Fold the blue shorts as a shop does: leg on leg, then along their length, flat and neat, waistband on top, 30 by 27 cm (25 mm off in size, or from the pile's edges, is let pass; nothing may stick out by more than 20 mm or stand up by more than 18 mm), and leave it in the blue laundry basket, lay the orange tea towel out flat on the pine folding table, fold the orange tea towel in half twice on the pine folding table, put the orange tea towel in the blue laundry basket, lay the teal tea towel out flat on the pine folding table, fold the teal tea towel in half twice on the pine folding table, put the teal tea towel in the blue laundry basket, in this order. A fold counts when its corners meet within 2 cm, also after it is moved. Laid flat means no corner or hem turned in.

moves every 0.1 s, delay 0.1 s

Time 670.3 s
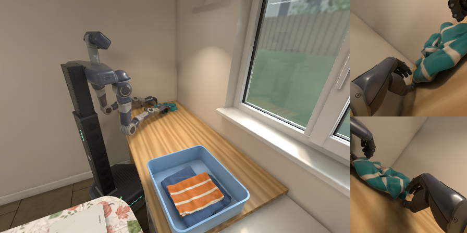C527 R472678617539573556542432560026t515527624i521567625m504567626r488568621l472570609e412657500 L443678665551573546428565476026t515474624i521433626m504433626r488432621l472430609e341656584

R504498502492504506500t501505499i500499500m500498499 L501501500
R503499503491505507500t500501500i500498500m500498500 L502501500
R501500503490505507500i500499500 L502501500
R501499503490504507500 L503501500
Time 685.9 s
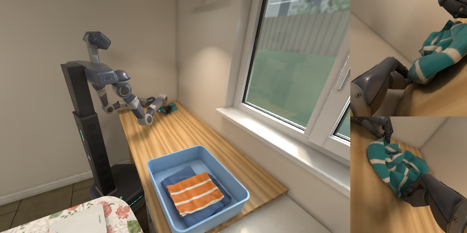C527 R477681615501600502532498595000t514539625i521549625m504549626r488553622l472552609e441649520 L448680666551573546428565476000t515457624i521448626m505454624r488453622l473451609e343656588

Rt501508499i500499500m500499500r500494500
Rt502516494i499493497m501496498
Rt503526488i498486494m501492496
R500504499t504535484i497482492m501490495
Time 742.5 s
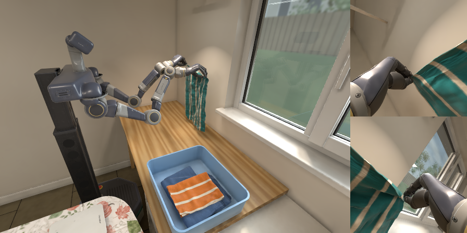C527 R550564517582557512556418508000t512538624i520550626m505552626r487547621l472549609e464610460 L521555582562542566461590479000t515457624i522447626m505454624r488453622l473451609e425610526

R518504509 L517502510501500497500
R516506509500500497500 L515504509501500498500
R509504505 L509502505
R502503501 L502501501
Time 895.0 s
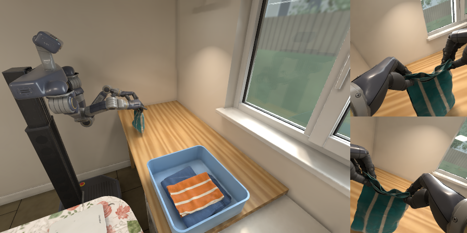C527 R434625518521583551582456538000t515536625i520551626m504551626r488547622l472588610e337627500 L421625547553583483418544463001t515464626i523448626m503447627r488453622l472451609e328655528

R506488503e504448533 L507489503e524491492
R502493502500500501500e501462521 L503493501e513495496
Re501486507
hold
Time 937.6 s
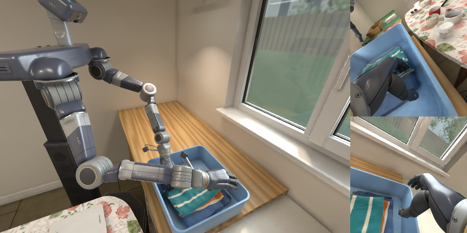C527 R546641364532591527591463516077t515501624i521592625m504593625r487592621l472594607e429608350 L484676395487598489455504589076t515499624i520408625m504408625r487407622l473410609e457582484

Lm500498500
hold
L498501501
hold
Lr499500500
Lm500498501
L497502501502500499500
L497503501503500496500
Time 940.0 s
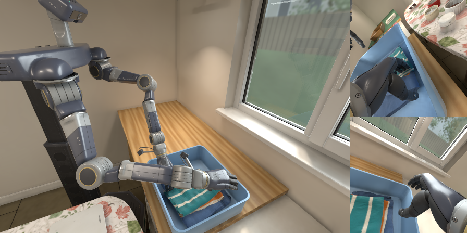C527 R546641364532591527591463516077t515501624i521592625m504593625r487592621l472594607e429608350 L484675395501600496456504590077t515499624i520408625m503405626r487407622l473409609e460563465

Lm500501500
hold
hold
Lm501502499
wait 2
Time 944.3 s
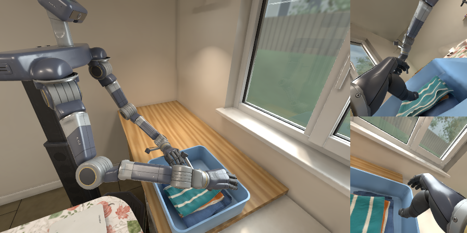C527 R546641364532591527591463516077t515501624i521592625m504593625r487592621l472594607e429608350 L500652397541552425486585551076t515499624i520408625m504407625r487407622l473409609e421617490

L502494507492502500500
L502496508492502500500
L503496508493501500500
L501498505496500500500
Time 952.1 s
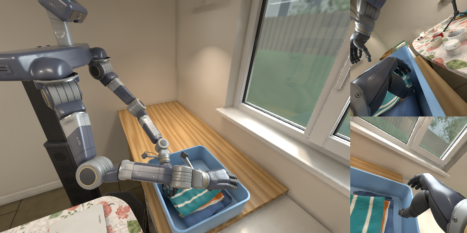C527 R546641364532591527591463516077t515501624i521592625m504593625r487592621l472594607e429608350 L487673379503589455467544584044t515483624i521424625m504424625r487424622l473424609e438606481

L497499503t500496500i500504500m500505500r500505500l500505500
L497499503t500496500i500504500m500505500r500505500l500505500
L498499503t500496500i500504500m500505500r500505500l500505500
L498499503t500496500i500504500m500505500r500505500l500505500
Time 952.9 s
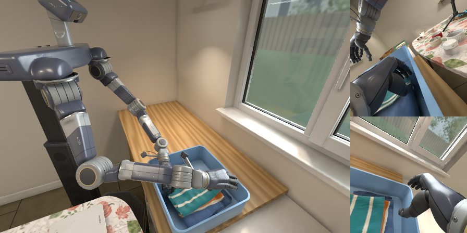C527 R546641364532591527591463516077t515501624i521592625m504593625r487592621l472594607e429608350 L486673381503589455467544584024t516474624i521434625m504437625r487436622l472437609e437607483

L497499503t499495500i500504500m499505500r500505500l500505500
L497499504t500495500i500504500m499505500r500505500l500504500
Lt500495500i500504500m500505500r500506500l500505500
L498500503t500495500i500504500m500506500r500506500l500505500
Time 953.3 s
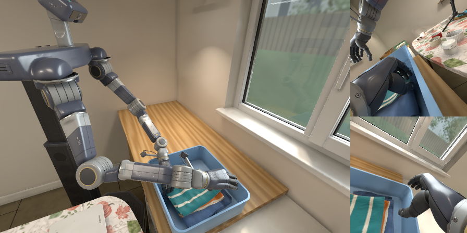C527 R546641364532591527591463516077t515501624i521592625m504593625r487592621l472594607e429608350 L486673382503589455467544584013t515468624i521439625m504443626r487442622l472442609e437607485

L498500503t500495500i500504500m500506500r500506500l500505500
L498499503t500495500i500504500m500506500r500506500l501505500
L498499502t500495500i500504500m500506499r500506500l501505500
L498500502t500494500i500504500m500506499
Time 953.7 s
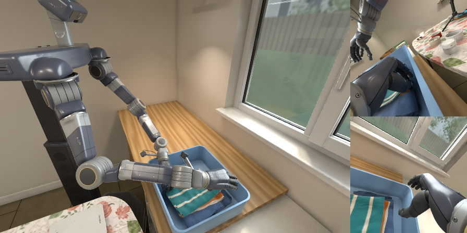C527 R546641364532591527591463516077t515501624i521592625m504593625r487592621l472594607e429608350 L485674383503589455468544584003t515464625i521443625m504448626r487449622l472448609e436607485

Lt500494500i500505500l500502500
Lt500492499i500505500
Lt500491499i500505500
Li500504499
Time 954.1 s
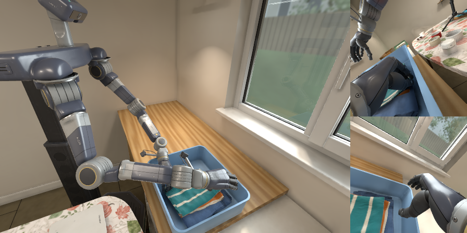C527 R546641364532591527591463516077t515501624i521592625m504593625r487592621l472594607e429608350 L485674383503589455468544584000t515461626i521449626m503450627r487453622l472451609e436607486

Lt501485494i499507497m501507496
Lt502471489i498513495m502510495
Lt504463483i498517492m502512493
hold
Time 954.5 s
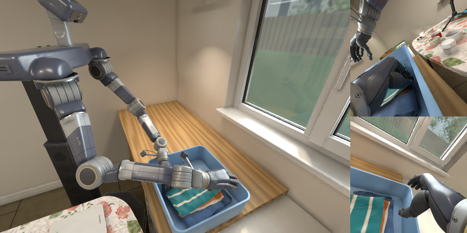C527 R546641364532591527591463516077t515501624i521592625m504593625r487592621l472594607e429608350 L485674383503589455468544584000t514460626i519452625m504450627r487453622l472451609e436607486

hold
hold
hold
L500498502
L501497503
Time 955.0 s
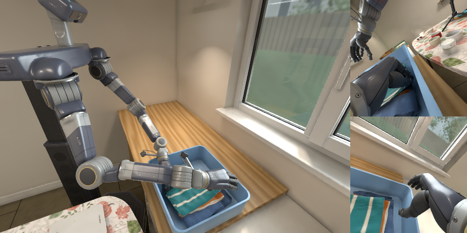C527 R546641364532591527591463516077t515501624i521592625m504593625r487592621l472594607e429608350 L485674383503589455468544584000t514457625i521451625m502449627r487453622l472451609e436607486

L502497503
L502498503
L503498503
L503498503
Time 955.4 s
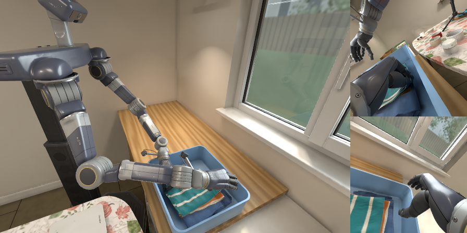C527 R546641364532591527591463516077t515501624i521592625m504593625r487592621l472594607e429608350 L487673384503589455468544584000t514457625i521451625m502449627r487453622l472451609e437607486

L502499503
L502499503
L503499503
L503499503
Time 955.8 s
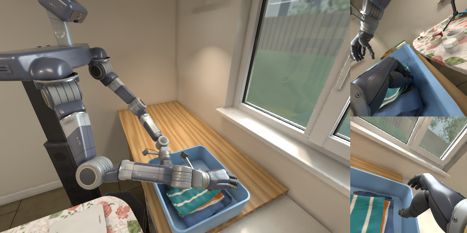C527 R546641364532591527591463516077t515501624i521592625m504593625r487592621l472594607e429608350 L488673385503589455468544584000t514457625i521451625m502449627r487453622l472451609e437606486

L502499503
L502499503
hold
hold
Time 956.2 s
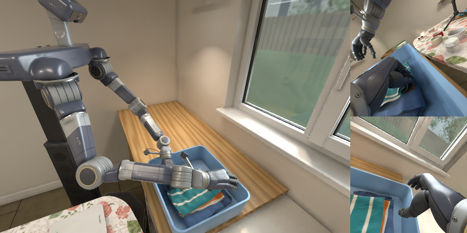C527 R546641364532591527591463516077t515501624i521592625m504593625r487592621l472594607e429608350 L490673386503589454467544584000t514457625i521450625m502449627r487453622l472451609e438606486

L499499501
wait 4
Lt504472488i498513495m503509495r500497500l499497501
L498499501t502495497i500496500m501493499r499486502l497488502
Lt501520500i501480501m501479499r499471501l499471501
Lt500530499i501472499m501473498r500473500l501470499
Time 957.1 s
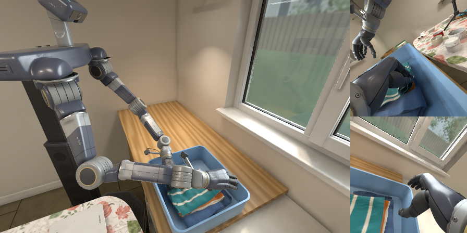C527 R546641364532591527591463516077t515501624i521592625m504593625r487592621l472594607e429608350 L490673386503589455468544584000t515456625i520446626m503445627r487445623l470444611e438606486

Lt500530500i501475499m501477499r501483499
Lt500518499i500485499r501491498l502490498
Lr501494499
hold
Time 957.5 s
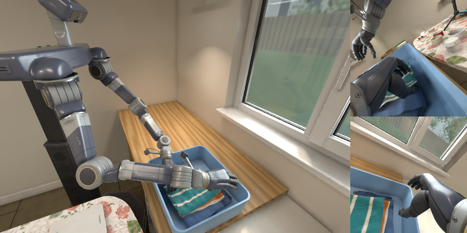C527 R546641364532591527591463516077t515501624i521592625m504593625r487592621l472594607e429608350 L490673386503589455467544584052t515486624i521419625m504419625r487421622l472417609e438606486

Lt500501500
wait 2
L499498501
hold
L499498500
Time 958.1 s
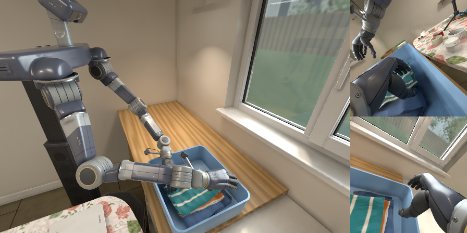C527 R546641364532591527591463516077t515501624i521592625m504593625r487592621l472594607e429608350 L490673386503589455467544584054t515488624i521418625m504419625r488418622l472416609e438606486

hold
L498498501
hold
L498498501
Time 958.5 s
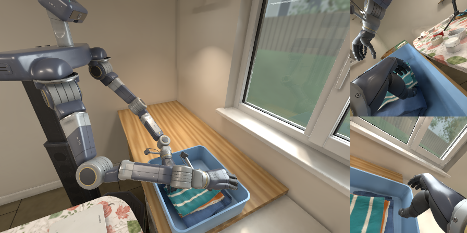C527 R546641364532591527591463516077t515501624i521592625m504593625r487592621l472594607e429608350 L490673386503589455467544584054t515488624i521418625m504419625r488418622l472416609e438606486

hold
L499498502
L499497502
L498497501
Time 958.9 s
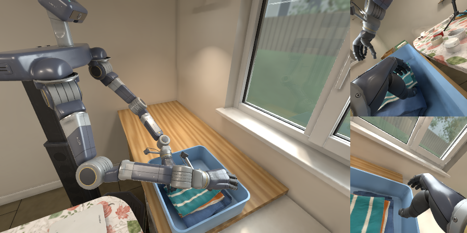C527 R546641364532591527591463516077t515501624i521592625m504593625r487592621l472594607e429608350 L489672386503589455468544584054t515488624i521418625m504419625r488418622l472416609e438606487

hold
L498498501
L498497501
L498497501
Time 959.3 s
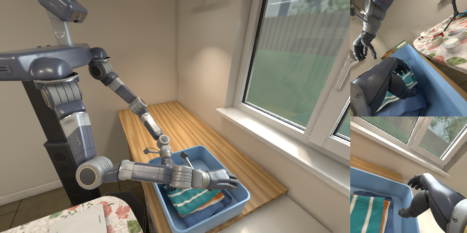C527 R546641364532591527591463516077t515501624i521592625m504593625r487592621l472594607e429608350 L489671386503589455467544584054t515488624i521418625m504419625r488418622l472416609e438606487

L498497502
L498497502
L498497503
L498497503
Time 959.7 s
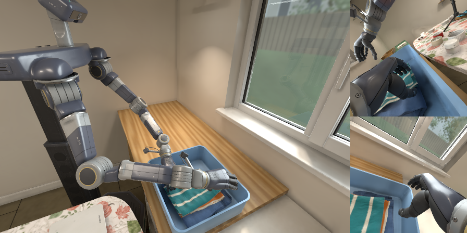C527 R546641364532591527591463516077t515501624i521592625m504593625r487592621l472594607e429608350 L489670387503589455468544584054t515488624i521418625m504419625r488418622l472416609e438606489

L498498503
hold
hold
hold
L499493501
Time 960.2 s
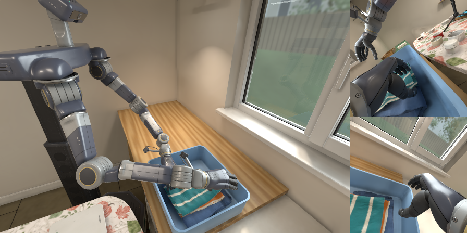C527 R546641364532591527591463516077t515501624i521592625m504593625r487592621l472594607e429608350 L489670387503589455467544584054t515488624i521418625m504419625r488418622l472416609e438606490

L499488501
L499485502
L499484503
L500482503
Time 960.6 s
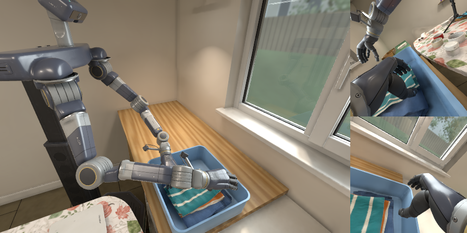C527 R546641364532591527591463516077t515501624i521592625m504593625r487592621l472594607e429608350 L489665387503589455467544584054t515488624i521418625m504419625r488418622l472416609e441603494

L500482504499500499500
L501482506495500497500
L501482507492499494500
L503482509490499493500
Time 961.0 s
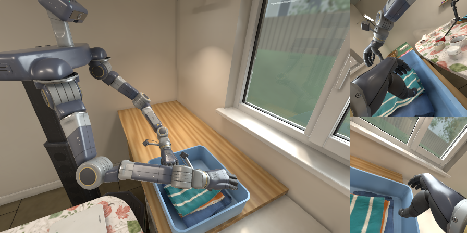C527 R546641364532591527591463516077t515501624i521592625m504593625r487592621l472594607e429608350 L490658389506587450469549581054t515488624i521418625m504419625r488418622l472416609e439604499

L505482510490499492500
L506485511490499492500
L507488511489499493500
L507492510489499493500
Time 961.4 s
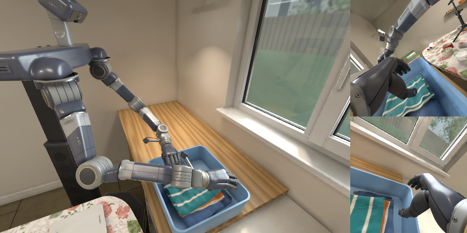C527 R546641364532591527591463516077t515501624i521592625m504593625r487592621l472594607e429608350 L493650393517576438474564572054t515488624i521418625m504419625r488418622l472416609e429611500

L507496509490498493500
L506497509490497493500
L505498509491496493500
L505498508491496493500
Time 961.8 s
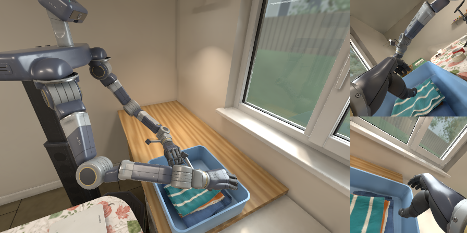C527 R546641364532591527591463516077t515501624i521592625m504593625r487592621l472594607e429608350 L497648396526564427479577560054t515488624i521418625m504419625r488418622l472416609e423616496

L505499507491497494500
L505499506492497495500
L505500506493498495500
L504500505494498496500
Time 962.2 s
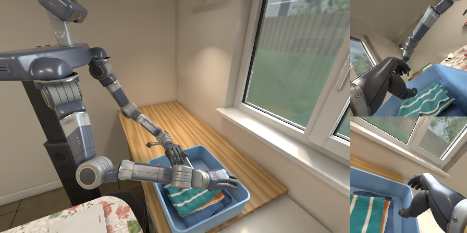C527 R546641364532591527591463516077t515501624i521592625m504593625r487592621l472594607e429608350 L500647398535551422483586548054t515488624i521418625m504419625r488418622l472416609e422616492

L503499504495498497500
hold
L499499502499500499500
L499499501500500499500
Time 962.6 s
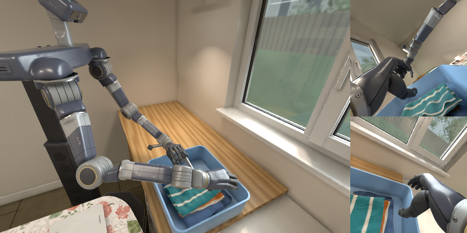C527 R546641364532591527591463516077t515501624i521592625m504593625r487592621l472594607e429608350 L501647399538545419485589543054t515488624i521418625m504419625r488418622l472416609e422616490

hold
hold
L497499499502501502500
L495499498505502503500
